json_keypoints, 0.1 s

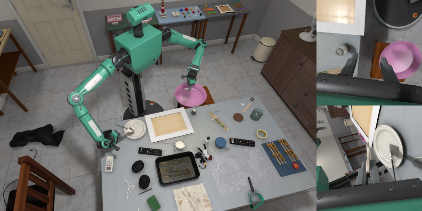R 362 -487 171, -10 88 -46, 4 -46 -89, 6. L 441 210 248, -4 -13 -99, -82 57 -4, 52. Base. Camera 1122 -804 1545, -44 41 -80, 69 72 -1
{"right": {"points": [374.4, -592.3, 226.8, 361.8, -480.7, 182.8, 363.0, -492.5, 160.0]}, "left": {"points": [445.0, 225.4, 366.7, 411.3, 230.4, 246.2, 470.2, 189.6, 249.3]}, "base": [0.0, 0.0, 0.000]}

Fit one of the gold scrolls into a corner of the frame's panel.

{"right": {"points": [374.3, -591.7, 227.5, 361.8, -481.4, 180.9, 362.7, -490.8, 162.8]}, "left": {"points": [444.8, 226.1, 366.6, 411.0, 231.1, 246.1, 470.0, 190.3, 249.2]}}
